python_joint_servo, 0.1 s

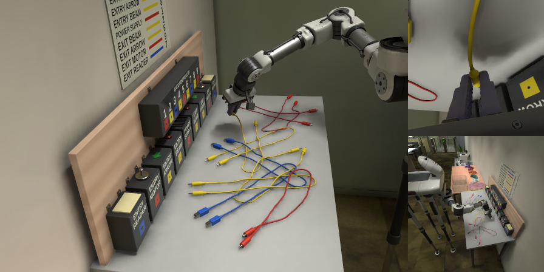R joints 73 106 -102 114 67 -72 93, 748 -222 60, 36 -37 -86, 70 71 -1, 12. Torso joints 632. Base. Camera 516 1052 643, 24 -85 -47, -97 -23 -8
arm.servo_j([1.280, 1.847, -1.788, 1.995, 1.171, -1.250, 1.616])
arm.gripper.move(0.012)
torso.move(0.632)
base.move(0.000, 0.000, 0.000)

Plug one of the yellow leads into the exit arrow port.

arm.servo_j([1.325, 1.826, -1.782, 1.964, 1.188, -1.070, 1.286])
arm.gripper.move(0.000)
